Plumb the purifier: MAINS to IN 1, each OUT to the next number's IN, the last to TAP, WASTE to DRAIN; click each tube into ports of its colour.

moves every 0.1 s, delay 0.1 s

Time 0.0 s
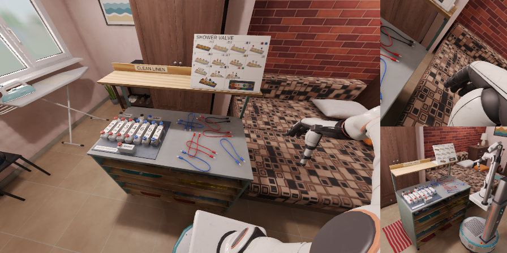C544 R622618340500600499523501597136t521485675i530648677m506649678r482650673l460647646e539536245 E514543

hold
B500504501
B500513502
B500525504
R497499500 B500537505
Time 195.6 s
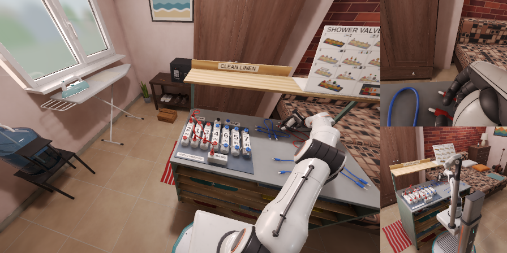C544 R675672428467590529565499576009t524544653i525588656m509562604r486557593l469556583e606593309 E514543

R499503499m500500502r500500501
R499503499i499502501
R499503499
R499503499
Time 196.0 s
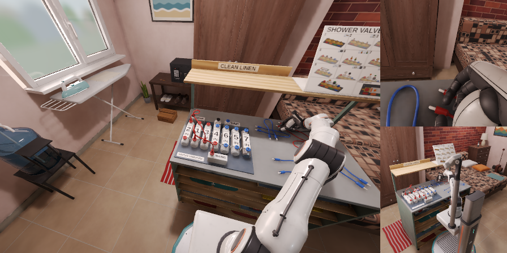C544 R675673428468590530565498576010t525544654i525590656m509561605r486557594l470556585e606593309 E514543

R499504499
R499499499
hold
hold
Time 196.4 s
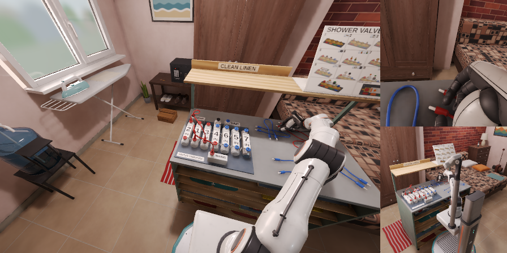C544 R675673428468590530565498576010t525544654i525589656m509561605r486557594l470556585e606593310 E514543

hold
hold
hold
Rt500506500i501496500
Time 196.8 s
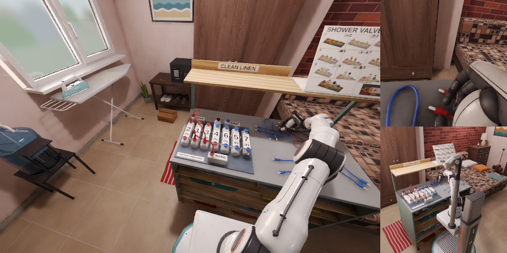C544 R675673428468590530565498576010t525544654i525589656m509561605r486557594l470556585e606593310 E514543

hold
Ri500496500
Rt500502500i500496500
Rt500501500i500496500
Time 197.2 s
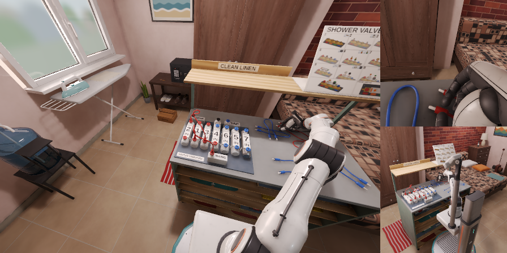C544 R675673428468590530565498576002t525550654i525586656m509561605r486557594l470556585e606594310 E514543

Rt500502500i501495500
Rt500503500i501495500
Rt500503500i500495500
Rt500499500i499500500
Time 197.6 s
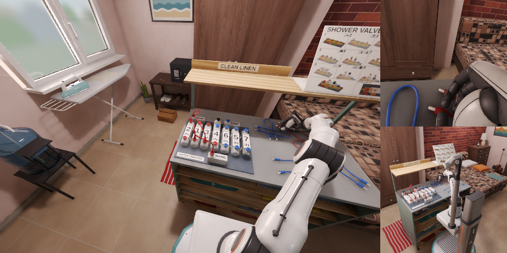C544 R675673428467590529565499576000t525551655i526581657m509562605r486557594l470556585e606594310 E514543

Rt500503498i500496498m500500498r500500498l500500499
R499500499t501507496i502493495m500499495r500500496l500500496
R499501499t501510495i502490494r500500496l501500496
R499502499i502491495m500500495r500500496l501501496
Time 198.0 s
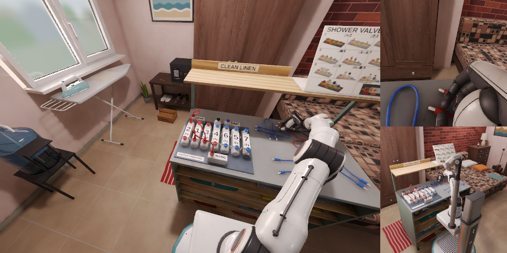C544 R675674428467590529565499576000t525551655i526580656m509561602r486557591l470556582e606594310 E514543

R499502499t501511495i501490495m500500495r500500496l501501496
R499502499r500501496
Rm500500496r500501496l500501497
Rm500500496r500501496l500501497
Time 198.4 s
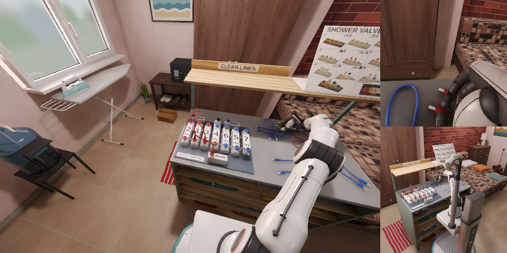C544 R675674428468590530565498576000t525551655i526580656m509561596r486557586l470557577e606594310 E514543

hold
Rm500501496r500501496l500501497
hold
R498502500
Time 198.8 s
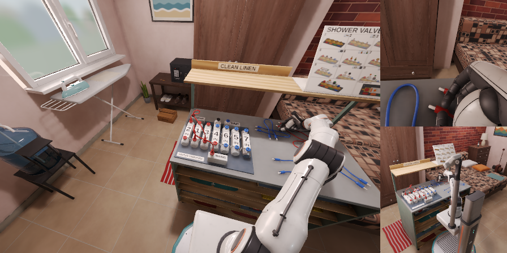C544 R675674428468590530565498576000t525552654i526580656m509562591r486558582l469558574e606594310 E514543

Rm500502498r499502499l500501499
R499501499
hold
Rr500502499
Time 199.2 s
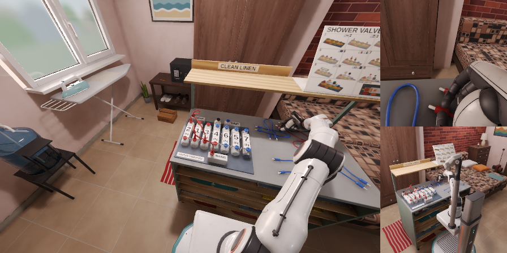C544 R675675428468590530565498576000t525552654i526580656m509564589r486560580l469560573e606594310 E514543

hold
hold
R498495498
R496492496
R493491493500497500500
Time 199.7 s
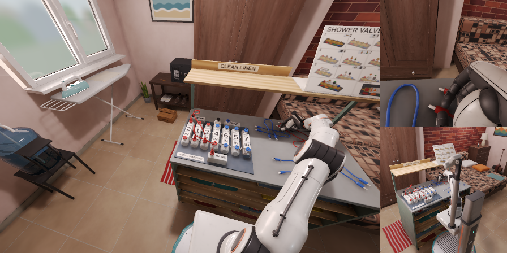C544 R674673427467590529565499576000t525552654i526580656m509564589r486561579l469560573e606592309 E514543

R490493490500494500500
R491498489500493500500
R492501491500494500500
R494504493500496500500
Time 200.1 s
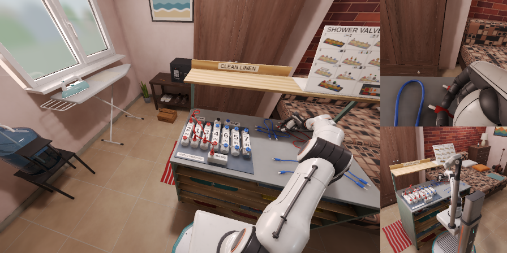C544 R671672423466590527559498581000t525552654i526580657m509564589r486561579l469560573e606589308 E514543

R495506495
hold
hold
hold
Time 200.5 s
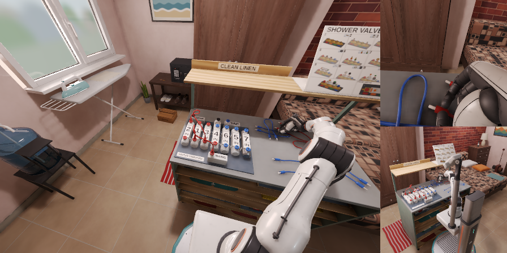C544 R670674422465590526557498582000t525552654i526580657m509564589r486561579l469560573e606588307 E514543

hold
Rt501506497i502494496m500499503r500499502l501499502
Rt500499499i500502499m500498510r500496505l501498504
Rt500492501i499509500m500500511r500497507l502495508
Rt499491501i498510500m500500509r500498512l501497509
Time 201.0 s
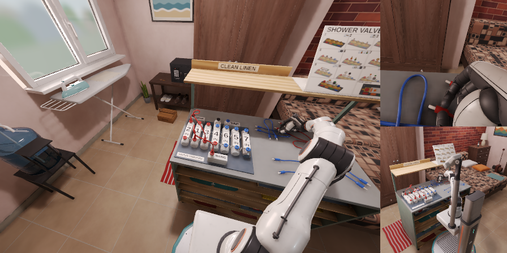C544 R670674422465590526557499582000t525552654i526581656m509563593r486559582l469559574e606588307 E514543

Rt500491501m500502505
Rt500494500i500502500m500500503l500501504
Rm500500503l500500502
Ri500499500
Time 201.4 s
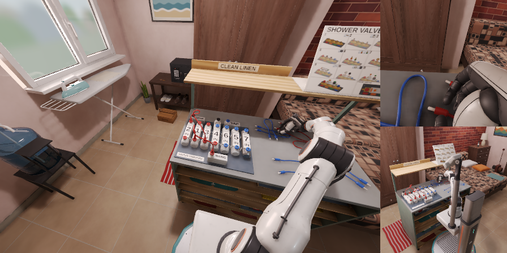C544 R670674422465590526557499582013t525543654i525590656m509563602r486557593l470556584e606588307 E514543

Rm500499502
hold
Rt500500501
Rt499501501
hold
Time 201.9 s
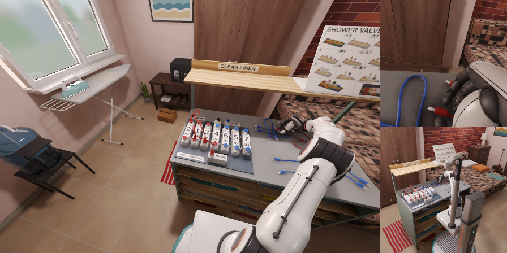C544 R670674422465590526557499582013t525541654i525590656m509562605r486557594l469555585e606588307 E514543

R499498499t499501501
R499496499
R499498499
R499501500t500501500
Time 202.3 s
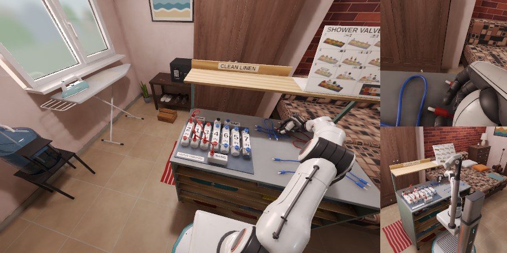C544 R670674422465590526557499582012t524543655i525590656m509562605r486557594l469555585e606588307 E514543

R499503500
R499503500
R499504499
R499499499t500501499
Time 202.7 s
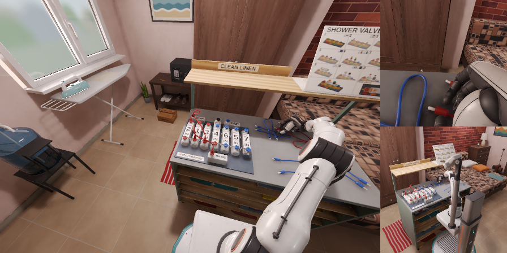C544 R670675422465590526557499582011t525543655i525590656m509562605r486557594l469555585e606589307 E514543

hold
R499499500
hold
hold
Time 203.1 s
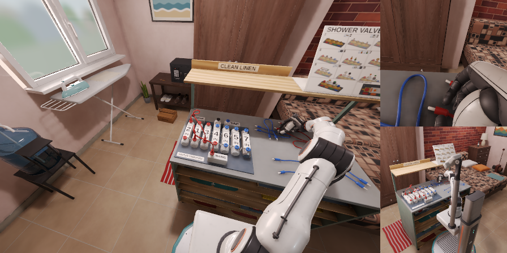C544 R670674422465590526557499582011t525544654i525590656m509562605r486557594l469555585e606589307 E514543

hold
Rt499502500i500498500
Rt500504500i501495500
hold
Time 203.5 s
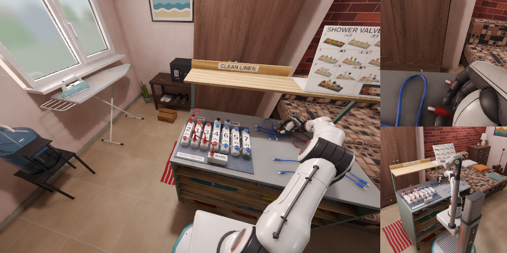C544 R670674422465590526557499582009t524545654i525588656m509562605r486557594l469555585e606589307 E514543

Rt500504500i500495500
Ri500495500
Rt499503500i500495500
Rt500503500i501495500
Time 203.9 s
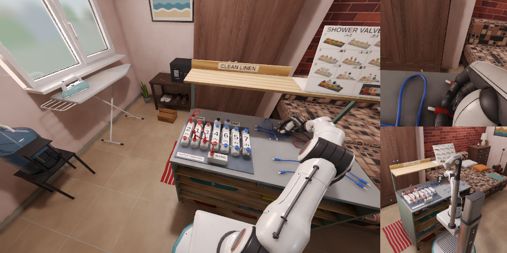C544 R670674422465590526557499582002t525548655i526582657m509562605r486557594l469555585e606589307 E514543

Rt500504500i501495500
Rt500499500i501495500
R499500499t500503498i500496498m500500499r500500499l501500499
R499502499t500509496i501492495m500500496r500500496l501501496
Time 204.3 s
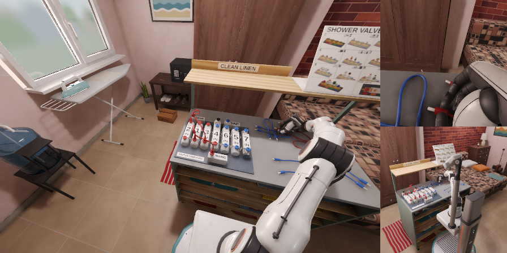C544 R670674422465590526557499582000t525549655i526578657m509562605r486557594l469555585e606588307 E514543

Rt501513495i502490494m500500495
R499502499m500500495r500500496l501501496
Rm500500495r500500496l501501496
R499503500m500500496r500500496
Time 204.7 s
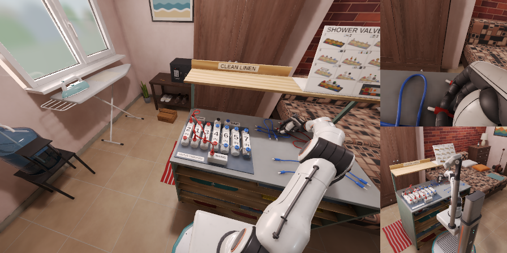C544 R670675422465590526557499582000t525550655i527578656m509562598r486557588l470557579e606589307 E514543

Rm500500496r500501496l500501497
Rm500500496r500501496l500501497
hold
Rm500500496r499501496l500501497
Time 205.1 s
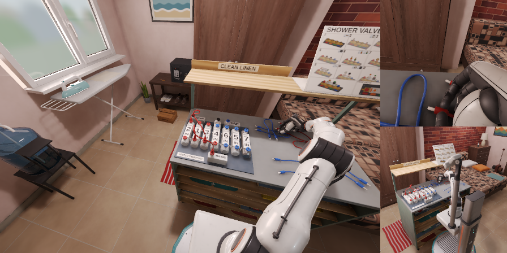C544 R670675422465590526557499582000t525550655i527578656m509562593r486558584l470558575e606589307 E514543

hold
Rm500501497r499501497l500501498
R499499499
Rm500502498r500502498
